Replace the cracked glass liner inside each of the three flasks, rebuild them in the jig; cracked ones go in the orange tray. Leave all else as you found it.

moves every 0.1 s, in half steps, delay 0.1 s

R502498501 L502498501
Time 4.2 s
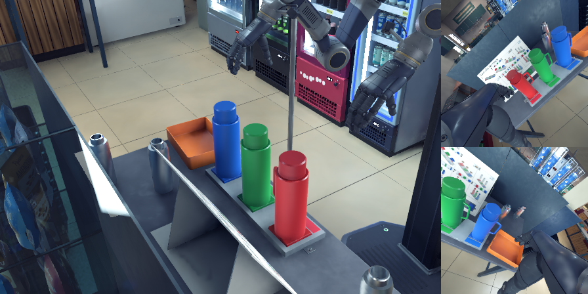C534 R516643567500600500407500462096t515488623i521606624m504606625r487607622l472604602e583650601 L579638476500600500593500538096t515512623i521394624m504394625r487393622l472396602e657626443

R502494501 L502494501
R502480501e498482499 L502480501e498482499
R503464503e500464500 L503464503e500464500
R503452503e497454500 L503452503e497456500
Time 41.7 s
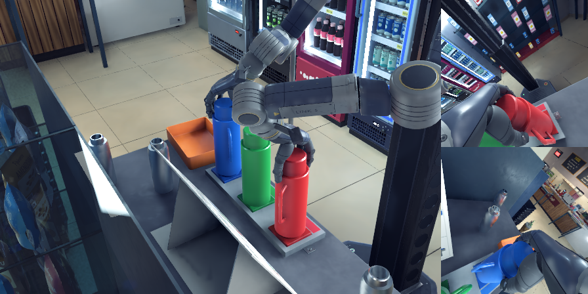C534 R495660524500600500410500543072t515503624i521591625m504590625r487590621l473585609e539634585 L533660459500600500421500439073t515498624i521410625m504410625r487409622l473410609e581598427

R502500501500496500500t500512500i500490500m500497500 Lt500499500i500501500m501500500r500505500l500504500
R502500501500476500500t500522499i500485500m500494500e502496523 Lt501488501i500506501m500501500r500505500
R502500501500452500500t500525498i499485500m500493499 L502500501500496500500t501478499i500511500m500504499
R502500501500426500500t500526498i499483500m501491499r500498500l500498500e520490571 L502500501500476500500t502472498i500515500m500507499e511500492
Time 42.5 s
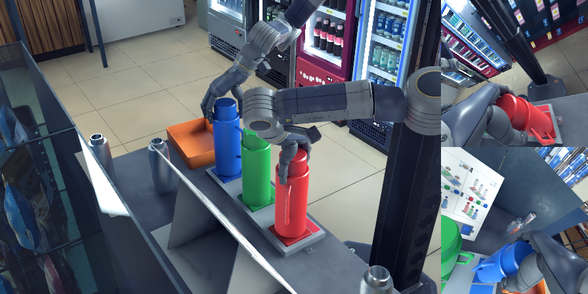C534 R495660524500600500404500471068t516506625i521590625m504589625r487583621l473584609e543629605 L533660459500600500447500415069t514495624i522411625m504412625r487417622l473415609e589601422

R504500500498398499500 L503500499500398500500
R502500501498404499500 L503500499500404500500
R501500503500412500500r500497500 L503500499500410500500e585528491
R500500500500414500500e458454494 L503500499500412500500
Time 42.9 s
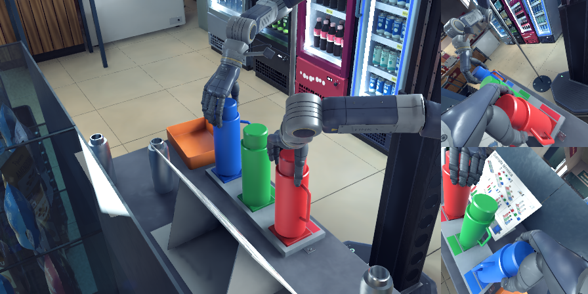C534 R496660524500600500451500413068t515506624i521590625m504589625r487583622l473584609e537612620 L533660460500600500520500402069t514495624i522412625m504412625r487418622l473416609e609609417

R501500498500414500500 L503500499500414500500t504475498
R503500499500414500500 L504502497498414499500
R503500499501412498500 L504502500498412499500
R503500499501410498500 L504502500500410500500
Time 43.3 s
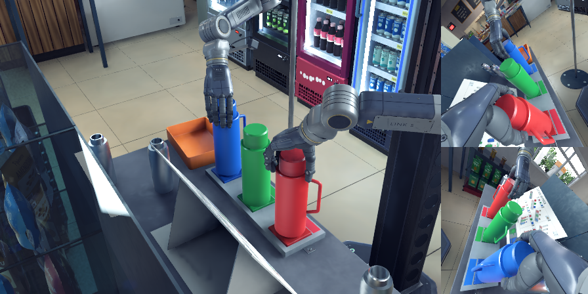C534 R495660525499600500513500401068t515505625i521589625m504589625r487582622l473584609e528605616 L533660460500600500576500435069t516495624i522411625m504412625r487418622l473416609e624613417

R504500497500406500500e441478426 L504502500500406500500
R504500497500402500500 L504502500498402499500
R504500497501398498500e446470403 L503502499499398497500
R504500497501398498500 L503502499499396497500
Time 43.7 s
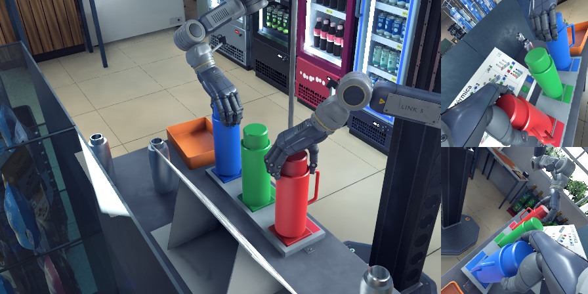C534 R495660525499600499575500433068t516505625i521589625m504589625r487581622l473584609e517601602 L533660460499600500600501500069t516495624i522411625m504412625r487418622l473416609e629625427

R504500497501406498500r501500500 L503502499499396497500
R505498498502420501500e476474423 L504502500499396497500
R505496498502438501500 L506502501498408499500
R505494498503452499500 L506502501498426499500t500479499i499514500m501507500e432500528
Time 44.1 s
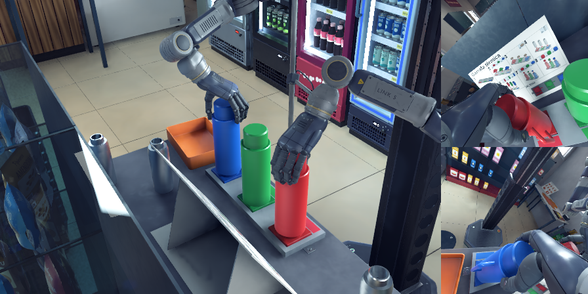C534 R495660525500600499600500496068t516505625i521589625m504589625r488581622l473584609e509595584 L532660459499600501570500571069t516495625i522411625m504412625r487418622l473416609e617636442

R505492498501464498500r500498500 L506502501499454497500t500491500i499506500m500503500
R505492498500472500500 L506502501499478497500t500501500i500499500m500499500r500499500
R505494498500482500500 Lt500502500i500498500m500498500r500498500l500498500
R504496500 L506502501501498498500t500503500i500497500m500497500r500496500
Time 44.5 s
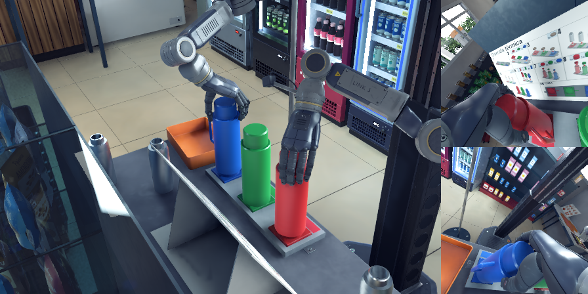C534 R495659524500600499597500526068t516505625i521589625m504589625r488581622l473584609e508593577 L532660460499600500538500592071t516496624i522410625m504411625r487418622l473416609e607636447

Lt500504500i500497500m500496500r500495500l500495500
L502500501500500500500t499507500i499493500m500493500r500486500l500490497
Lt499505500
Li499497500l500493497
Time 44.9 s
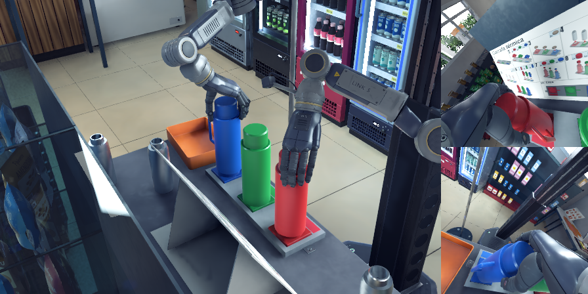C534 R495659524500600499596500529068t516505625i521589625m504589625r488581622l473584609e508592576 L533660460500600500537500593081t516501624i522405625m504406625r487411622l473409609e606636447

hold
R504496500 Li500501500
hold
hold
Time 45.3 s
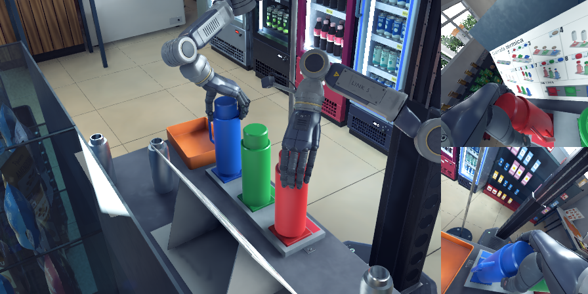C534 R495658524500600500596500529068t516505625i521589625m504589625r488581622l473584609e508592576 L533660460500600500537500593087t516504624i521402625m504403625r487402622l473404607e606636447

R504490502500504500500
R504480502500508500500 L504498500500502500500
R502464501500518500500e497484514 L504494500500516500500
R502448501500526500500e496478521 L502490501500530500500
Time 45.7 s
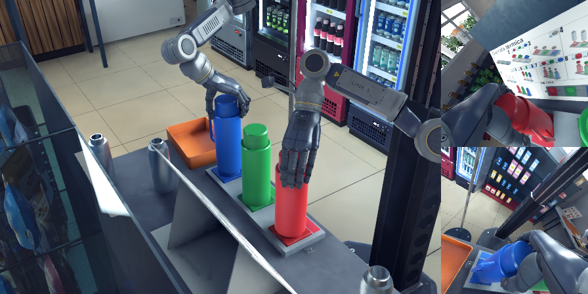C534 R496657524500600500597500526068t516505625i521589625m504589625r488581622l473584609e508592578 L533660460500600500538500593087t515504624i521402625m504403625r487402622l473404606e606636447

R502438501500532500500e497476528 L503492499500538500500
R504434502500534500500 L504498500500542500500
R504430502500536500500 L504500500500542500500
R502430501500536500500 L503496499499536502500e530494481
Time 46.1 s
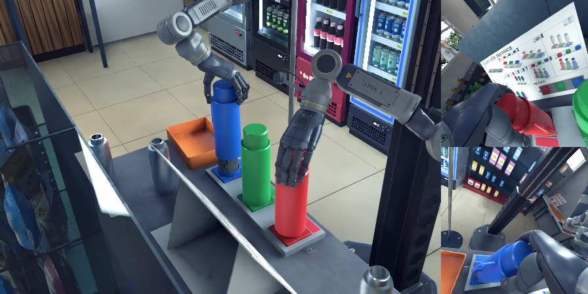C534 R495644524500600499600500503068t516505625i521589625m504589625r488581622l473584609e507587584 L533659460500600500562500579087t515504624i521402625m504403625r487402622l473404606e613636444

R503432499500536500500 L502486501500526500500
R503432499500536500500 L502470501502520501500t500496500i500504500m500504500r500504500l500501501
R502432501500536500500e503474529 L502452501502522501500t500494501i500504501m500502500
R504432502500536500500e503468529 L501440503500528500500t499497500i500503500m500503500r500502500
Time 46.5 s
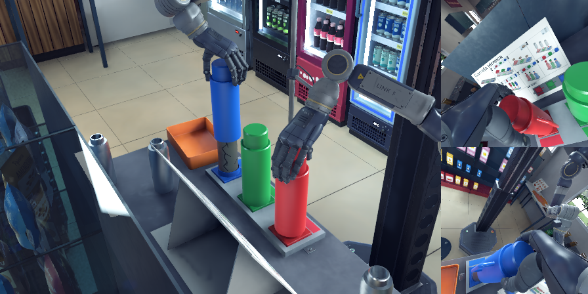C534 R495629524500600500597500475068t516505625i521589625m504589625r488581622l473584609e508583591 L533656460500600500578500563085t516503624i521403625m504403625r487403622l473404606e617635440

R504432500500536500500 L492442521500534500500t500493501i500505501m500502500r500501500
R500432500500536500500 L481452537500536500500t500485500i500509500m500505500
R486440502500536500500 L471468553500534500500t500498500i500502500m500501500
R468452502500536500500 L467484562500534500500t500505499i500497499
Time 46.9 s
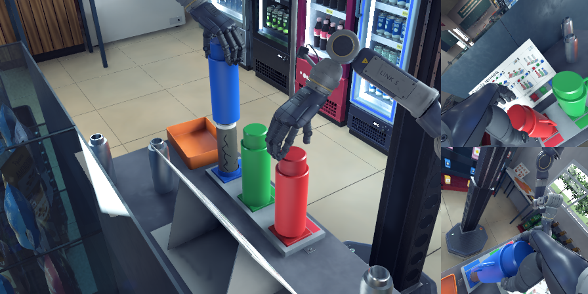C534 R495614524500600500586500449068t516505625i521589625m504589625r488581622l473584609e509577598 L530644464500600500591500542071t515494625i521410626m504407625r487406622l473405607e611629434

R451470500500536500500e500478500 L465492565500536500500e454478497
R440486499500536500500e498484495 L465496565502536501500e456476498
R437496500500534500500e496490491 L466496563502534501500e456480502
R438498498500534500500e495494488 L468494564501534503500t500501500e453480508
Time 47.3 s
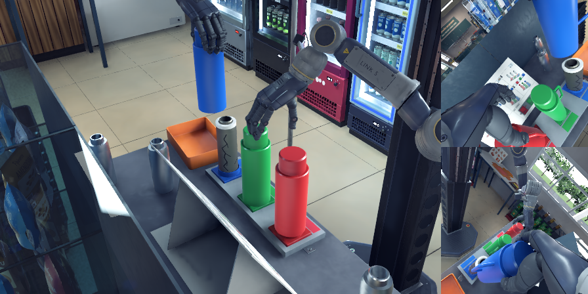C534 R485607525500600500569500427068t516505625i521589625m504589625r488581622l473584609e509573599 L522641478501600500599499516076t515498624i521407625m504407625r487406622l473405607e600624434

R437498497499536502500e495496488 L468494564501534503500
R436496499499536502500e493494483 L468496564502534501500
R437496500500536500500 L468496564500536500500
R438498498500536500500 L466494563499536502500
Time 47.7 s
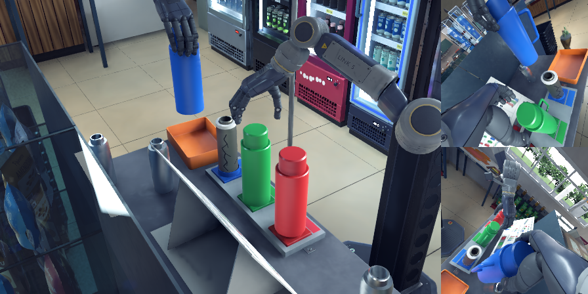C534 R469607524501600500546499411068t516505625i521589625m504589625r488581622l473584609e509571597 L514641492500600500599500489078t515499624i521407625m504407625r487406622l473405607e590619436

R437498500501536503500 L467496562502534501500
R438496498501536503500e493488474 L467496562502534501500
R441498497499534502500e492486471 L466494563502536501500
R447498498499530502500 L468496562502536501500
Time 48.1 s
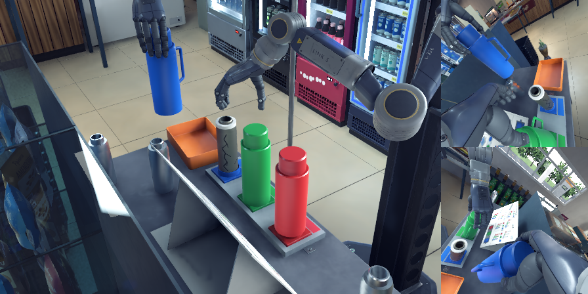C534 R454607524501600500520500402068t516505625i521589625m504589625r488581622l473584609e507570592 L506640507501600500593499463078t515500624i521407625m504407625r487406622l473405607e579614441

R460496500501524503500 L469506561501534503500
R474496498502516501500 L471518557501534503500
R490496497500508500500 L478534543500534500500
L486548527500530500500
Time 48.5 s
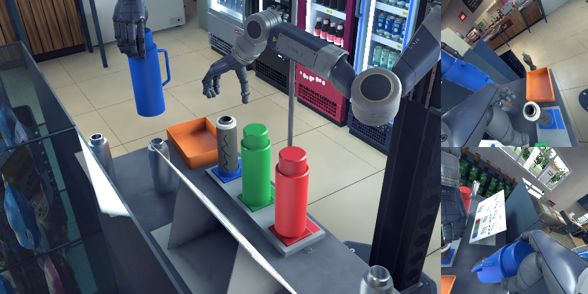C534 R444607524500600500502500400068t516505625i521589625m504589625r488581622l473584609e506568588 L498642521500600500579500439078t515500624i521407625m504407625r487406622l473405607e570609449

L495544513501522503500e497506514
L503530504501514503500e500504504
L504514497502508501500
hold
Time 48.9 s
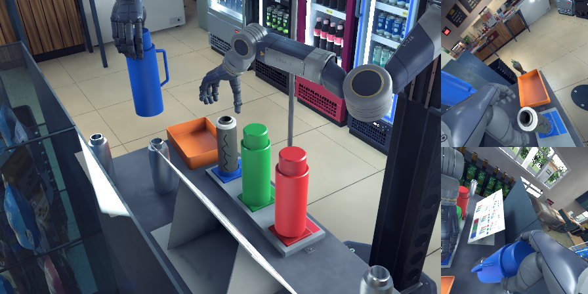C534 R444607524500600500501500400068t516505625i521589625m504589625r488581622l473584609e506568587 L495651525500600500567500426078t515499624i521407625m504407625r487406622l473405607e569610453

L503500499
hold
L504498500
hold
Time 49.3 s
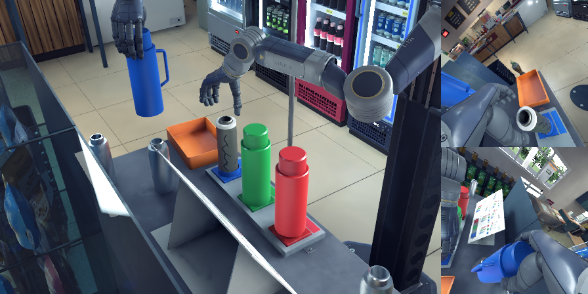C534 R444607524500600500501500400068t516505625i521589625m504589625r488581622l473584609e506568587 L495652525500600500566500425078t515499624i521407625m504407625r487406622l473405607e569611453

hold
R508498497
hold
hold
hold
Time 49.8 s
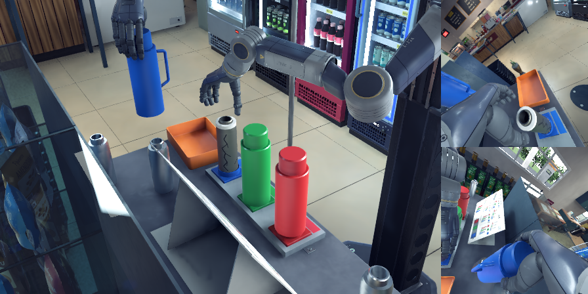C534 R444607524500600500501500400068t516505625i521589625m504589625r488581622l473584609e506568588 L495651525500600500566500425078t515499624i521407625m504407625r487406622l473405607e569611453

L504516497t500498500i500503500m500501500r500504500l500504502
L502536496t500492501i500506501m500502500r500508500l500507502
L504560497t500495500i500507500m500505500r500505500l500510502
L504572497t500496500i500506500m500505500r500505500
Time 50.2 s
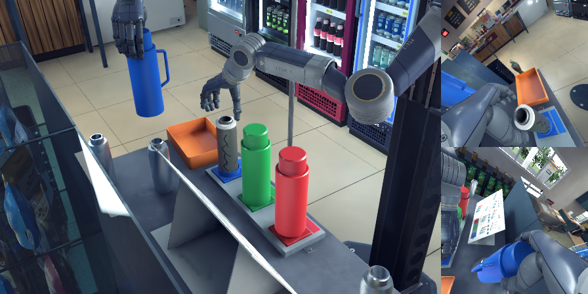C534 R444607524500600500501500400068t516505625i521589625m504589625r488581622l473584609e506568588 L495657524500600500566500425071t515495625i521411625m504408625r487411622l473410609e570612453

L503562499i500504500m500505500r500505500l500505500
L503542499t500497500i500506500m500505500l500505500
L504520500t500497500m500505500r500505500l500505500
Lt500496500i500505500m500505500r500505500l500505500
